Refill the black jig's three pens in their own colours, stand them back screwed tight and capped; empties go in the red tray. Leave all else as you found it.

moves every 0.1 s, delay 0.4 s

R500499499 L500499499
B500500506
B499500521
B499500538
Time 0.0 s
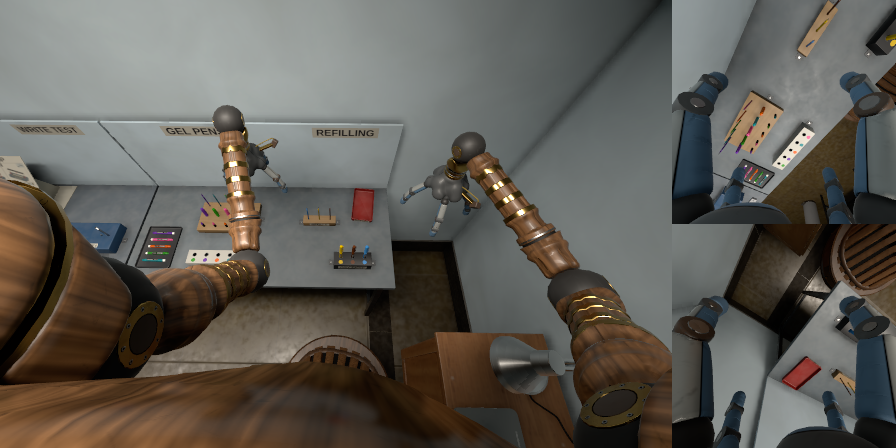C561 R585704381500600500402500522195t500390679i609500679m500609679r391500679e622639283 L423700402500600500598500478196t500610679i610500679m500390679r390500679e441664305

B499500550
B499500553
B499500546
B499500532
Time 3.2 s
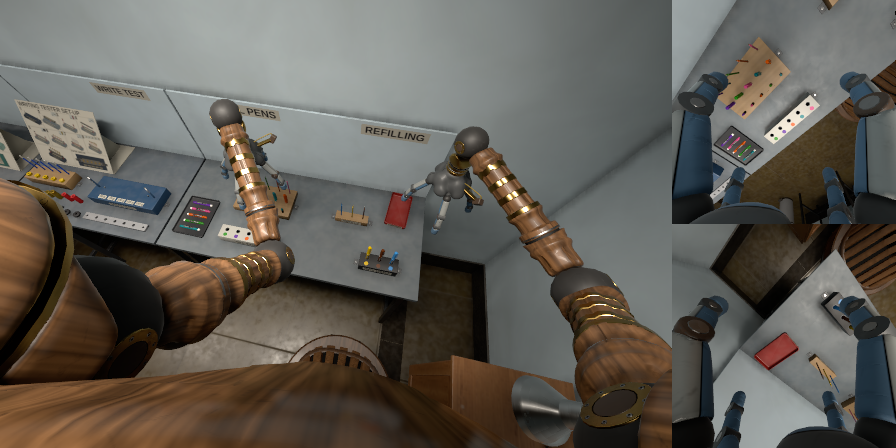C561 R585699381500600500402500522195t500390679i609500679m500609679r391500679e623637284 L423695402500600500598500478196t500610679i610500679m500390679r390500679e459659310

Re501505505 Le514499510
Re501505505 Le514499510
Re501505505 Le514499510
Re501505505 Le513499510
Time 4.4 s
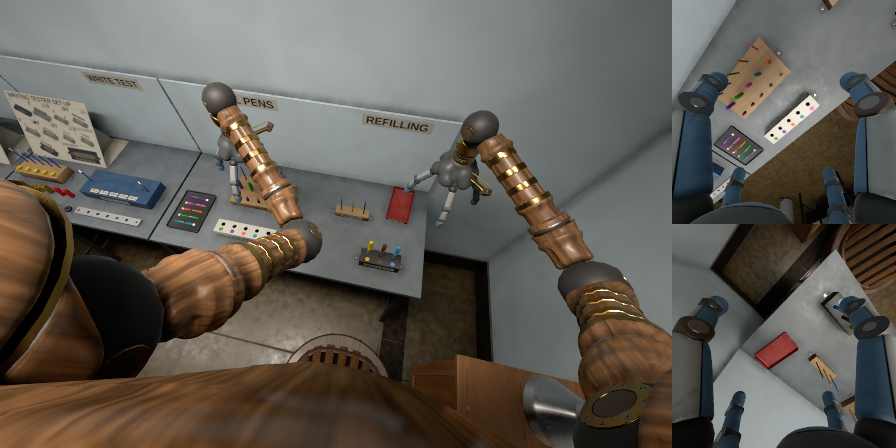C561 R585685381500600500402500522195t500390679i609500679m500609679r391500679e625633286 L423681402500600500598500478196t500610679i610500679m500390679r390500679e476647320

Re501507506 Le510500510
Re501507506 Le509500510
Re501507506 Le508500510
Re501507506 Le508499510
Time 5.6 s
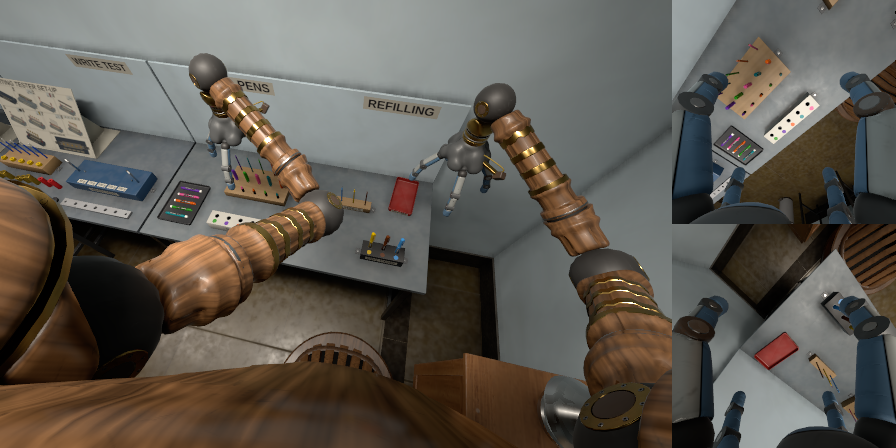C561 R585668381500600500402500522195t500390679i609500679m500609679r391500679e628627290 L423665402500600500598500478196t500610679i610500679m500390679r390500679e488632330

Re501507507 Le505500508
Re501507507 Le505500508
Re500507507 Le505500508
Re500507507 Le504500507
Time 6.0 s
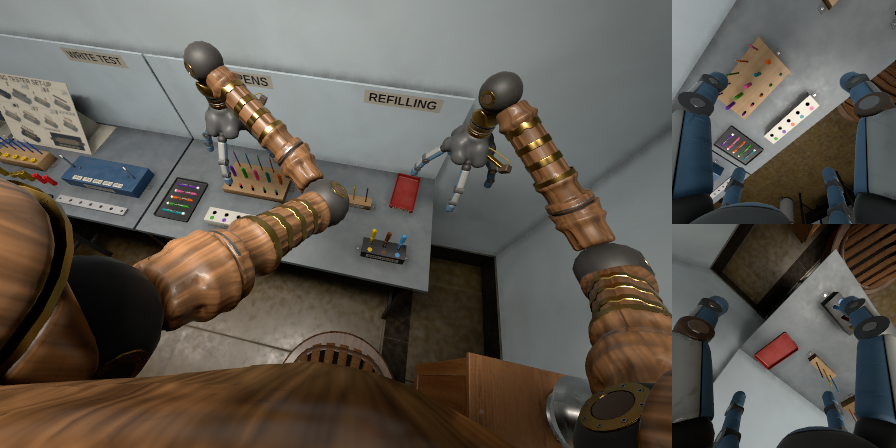C561 R585662381500600500402500522195t500390679i609500679m500609679r391500679e629624292 L423658402500600500598500478196t500610679i610500679m500390679r390500679e491626333

Re500506507 Le504501507
Re500506507 Le504501507
Re501505507 Le504501507
Re503503507 Le503501507
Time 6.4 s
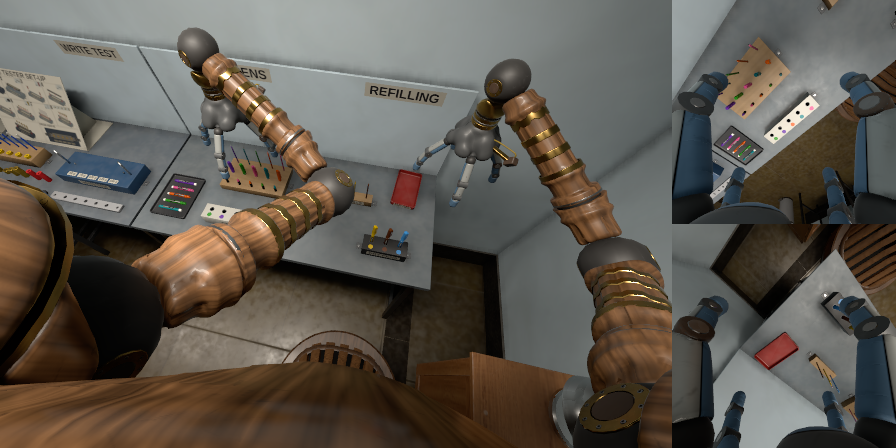C561 R585656381500600500402500522195t500390679i609500679m500609679r391500679e629622294 L423652402500600500598500478196t500610679i610500679m500390679r390500679e494621336

Re503502506 Le503500506
Re503501506 Le503500506
Re504500506 Le503501506
Re504500506 Le502501506
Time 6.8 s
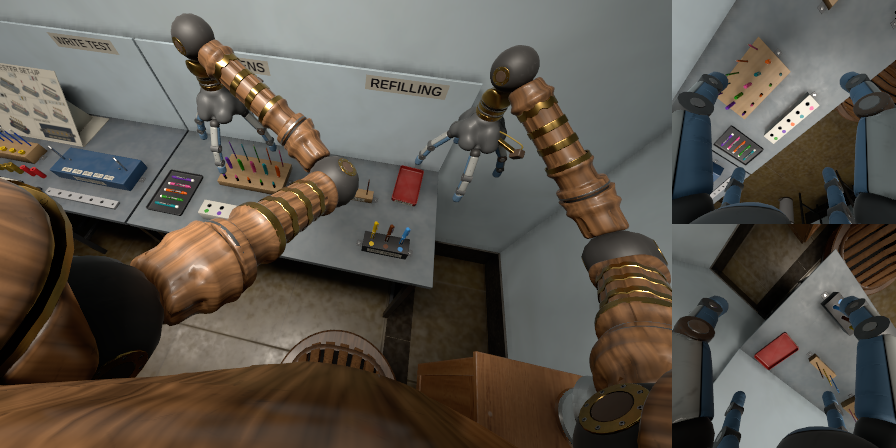C561 R585649381500600500402500522195t500390679i609500679m500609679r391500679e631618296 L423645402500600500598500478196t500610679i610500679m500390679r390500679e496615339

Re504500506 L499500499e502500505
Re503500505 Le502501505
Re503501505 Le502501505
Re503501505 Le502501505
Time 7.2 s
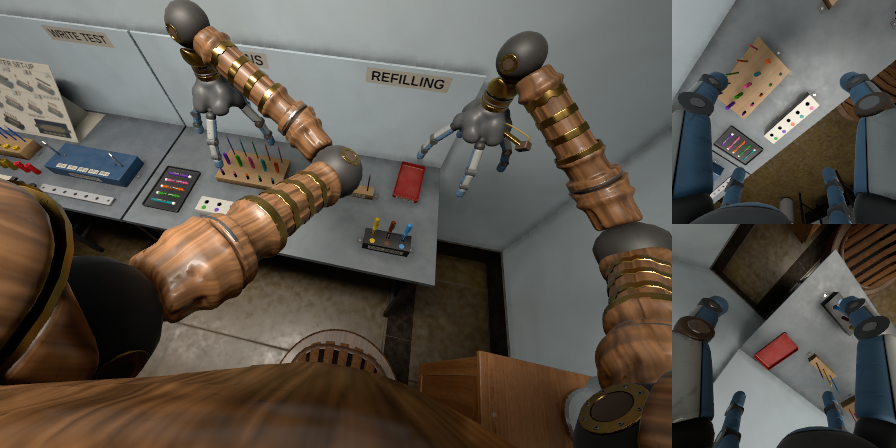C561 R585643381500600500402500522195t500390679i609500679m500609679r391500679e633613297 L423639402500600500598500478196t500610679i610500679m500390679r390500679e497609341

Re503501505 Le501501505
R499499499e502500505 Le501501504
Re502500505 Le501501504
Re502500504 Le501500504
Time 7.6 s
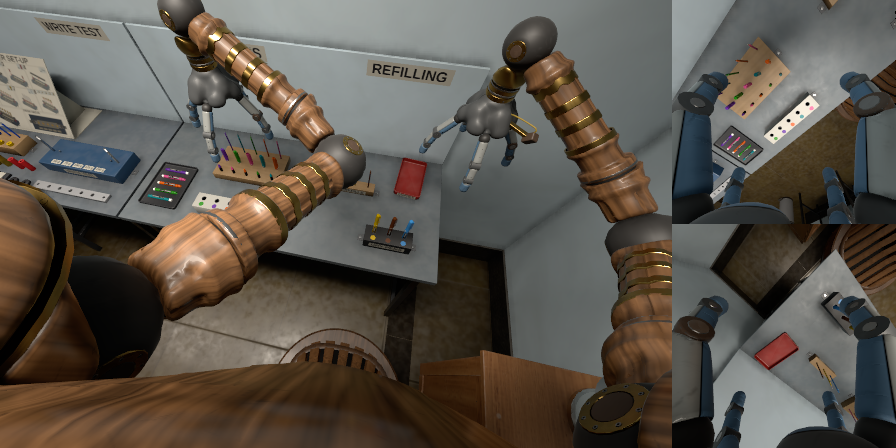C561 R585637381500600500402500522195t500390679i609500679m500609679r391500679e635607299 L423633402500600500598500478196t500610679i610500679m500390679r390500679e498603343

Re501501504 Le501501504
Re501501504 Le501501503
Re501500504 Le501501503
Re501500504 Le500501503
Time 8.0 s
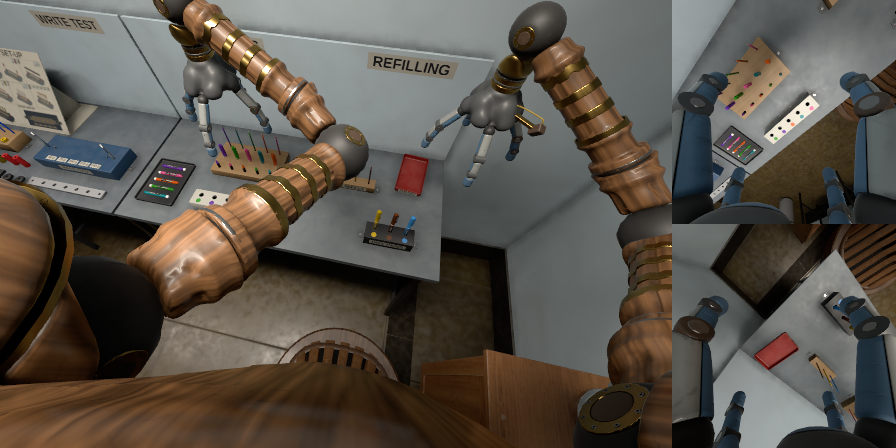C561 R585633381500600500402500522195t500390679i609500679m500609679r391500679e637603300 L423629402500600500598500478196t500610679i610500679m500390679r390500679e499599345

R499500499e501501504 Le500501503
Re501501504 Le500501503
Re500500504 Le500501503
Re500501503 Le500501502
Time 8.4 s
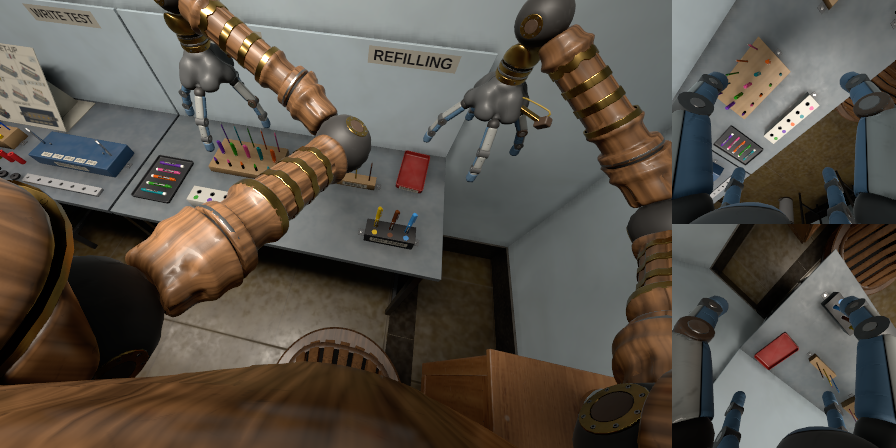C561 R585628381500600500402500522195t500390679i609500679m500609679r391500679e638599301 L423624402500600500598500478196t500610679i610500679m500390679r390500679e500595346

Re500501503 Le500501502
Re500500503 Le500501502
Re500500503 Le500501502
hold
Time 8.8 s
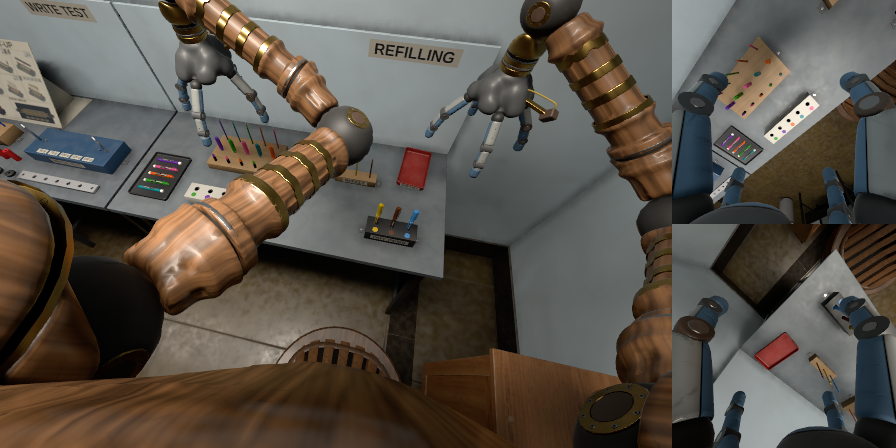C561 R585624381500600500402500522195t500390679i609500679m500609679r391500679e639595302 L423620402500600500598500478196t500610679i610500679m500390679r390500679e500592347

Re499501503 Le500501502
hold
Re499501503 Le500501502
hold
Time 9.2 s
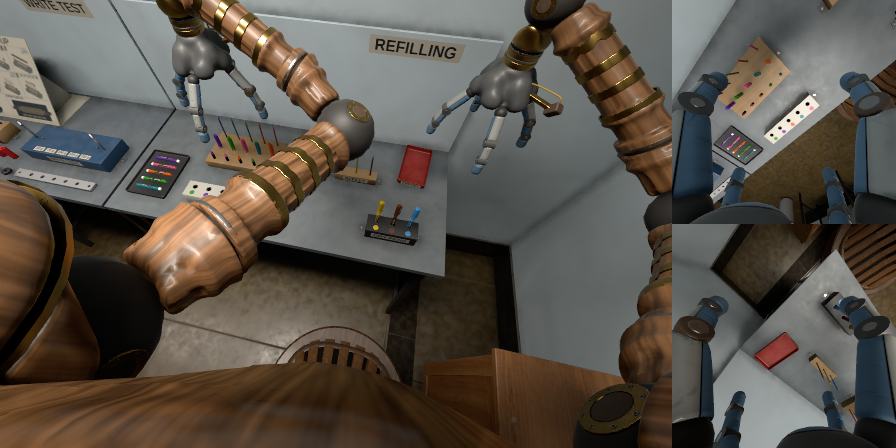C561 R585621381500600500402500522195t500390679i609500679m500609679r391500679e639592302 L423617402500600500598500478196t500610679i610500679m500390679r390500679e501589347

Re499501503 Le499502501
hold
Re499501502 Le499501501
L499500499
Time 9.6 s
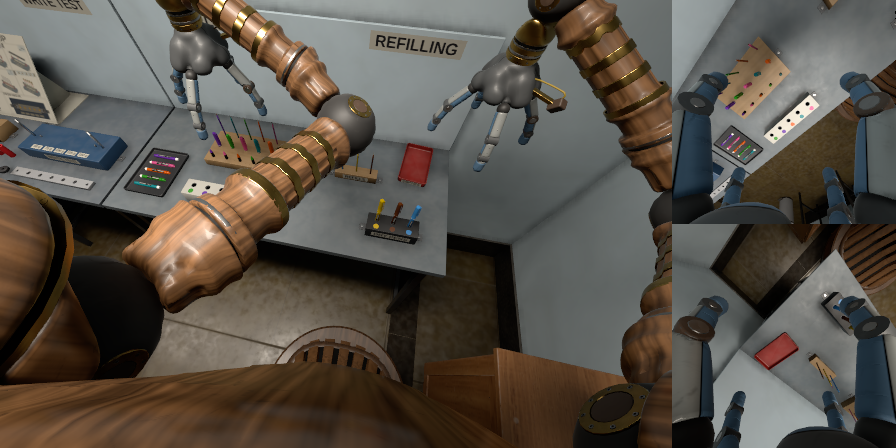C561 R585619381500600500402500522195t500390679i609500679m500609679r391500679e640590303 L423615402500600500598500478196t500610679i610500679m500390679r390500679e501587348

hold
Re499500502 Le499501501
hold
hold
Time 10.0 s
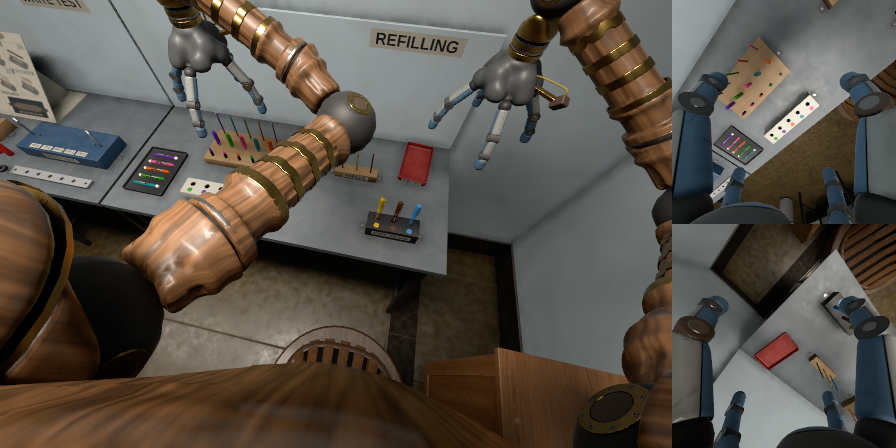C561 R585618381500600500402500522195t500390679i609500679m500609679r391500679e640589303 L423614402500600500598500478196t500610679i610500679m500390679r390500679e501586348

hold
hold
R497500497500504500500t500504500i496500500m500496500r504500500e500497501 L500501500504504500500t500496500i496500500m500505500r505500500e507494497
R496501496500507500500t500510500i490500500m500490500r510500500e502495500 L502502502508510500500t500490500i490500500m500510500r510500500
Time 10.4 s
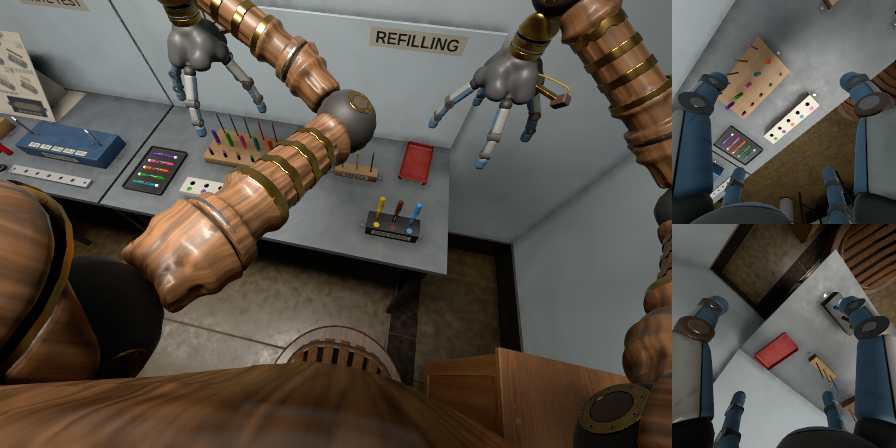C561 R585617381500600500402500522195t500390679i609500679m500609679r391500679e640588303 L423613402500600500598500478196t500610679i610500679m500390679r390500679e501585348

R496502495500508500500t500511500i489500500m500489500r511500500e503494499 L507503504515519500500t500489500i488500500m500512500r512500500
R495502494500509500500t500509500i489500500m500489500r511500500e503492499 L509506506521527501500t500491500i489500500m500511500r511500500
R492503492500514500500t500506500i489500500m500489500r511500500e505487498 L511507508525530504500t500494500i489500500m500511500r511500500
R490504490500519500500t500505500i489500500m500489500r511500500e508480496 L511508509527531508500t500494500i489500500m500511500r511500500
R489505489500521500500t500506500i489500500m500489500r511500500e509473496 L511509509528530511500t500494500i489500500m500511500r511500500
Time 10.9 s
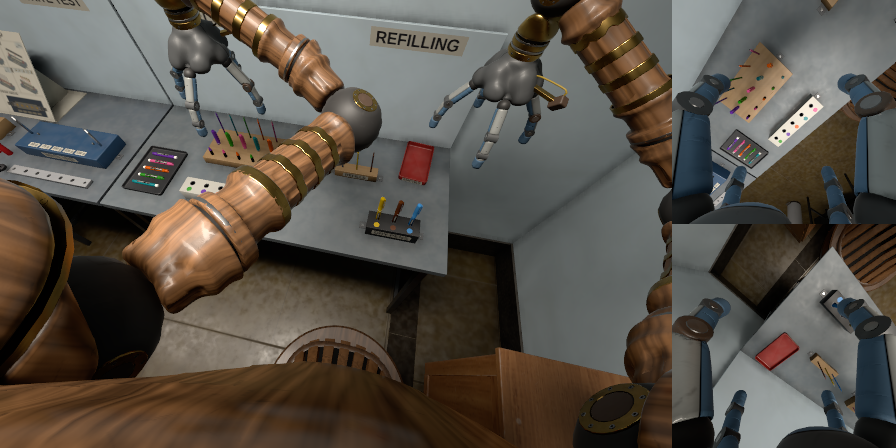C561 R584617380500600500404500528184t500398679i602500679m500602679r398500679e641586302 L424614404500600509595502468184t500602679i602500679m500398679r398500679e506585345

R489505489500521500500t500507500i489500500m500489500r511500500e508473496 L511509509528529513500t500493500i489500500m500511500r511500500
R489505490500521501500t500508500i489500500m500489500r511500500e506472497 L511509509528527516500t500492500i489500500m500511500r511500500
R489505490500521501500t500508500i489500500m500489500r511500500e506470496 L511510509528527519500t500492500i489500500m500511500r511500500
R489505489500522500500t500509500i489500500m500489500r511500500 L514510505526531522500t500491500i488500500m500512500r512500500
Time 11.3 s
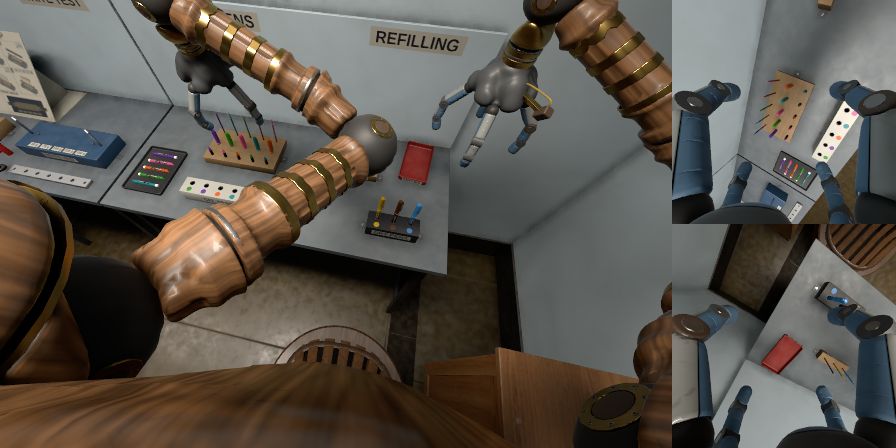C561 R581620377500600500414500551161t500407679i588500679m500588679r412500679e645578300 L430617409505589545569529434160t500592679i588500679m500413679r413500679e513597335

R488505489500522500500t500509500i489500500m500489500r511500500e501489499 L516508501523536525500t500491500i488500500m500512500r512500500
R488505489500522501500t500509500i488500500m500488500r512500500e501493499 L515506494516539522500t500491500i488500500m500512500r512500500
R489505489500521501500t500509500i488500500m500488500r512500500 L514504488507537517500t500491500i488500500m500512500r512500500
R492504492500514500500t500510500i488500500m500488500r512500500 L508502490502525510500t500490500i488500500m500512500r512500500e468518511
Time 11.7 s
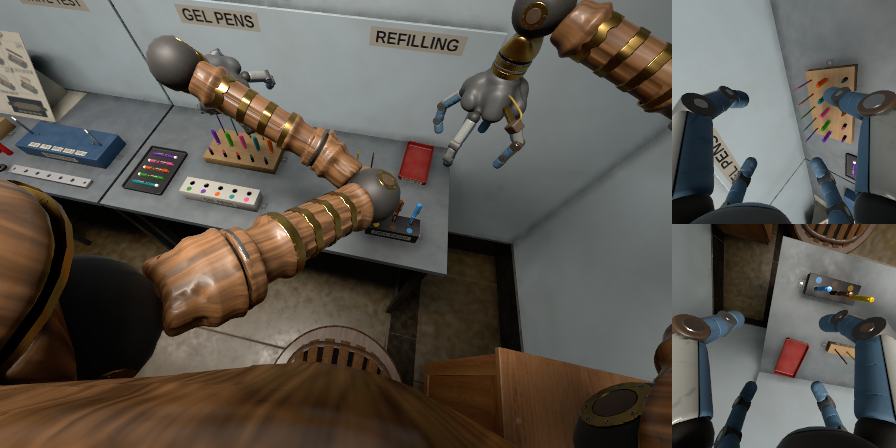C561 R576622373501600500435500576137t500417679i574500679m500574679r426500679e647567299 L436620415510566575524571434137t500582679i574500679m500426679r426500679e512621320

R496501496500507500500t500512500i487500500m500487500r513500500 L503501495500512503500t500488500i488500500m500512500r512500500e479511507
R498500498t500512500i487500500m500487500r513500500 L501500497500506500500t500488500i487500500m500513500r513500500e485509503
R498500498500502500500t500512500i487500500m500487500r513500500 L500500497500504500500t500488500i487500500m500513500r513500500e486509501
R498500498500503500500t500513500i487500500m500487500r513500500 L494492501502503501500t500487500i487500500m500513500r513500500e472518501
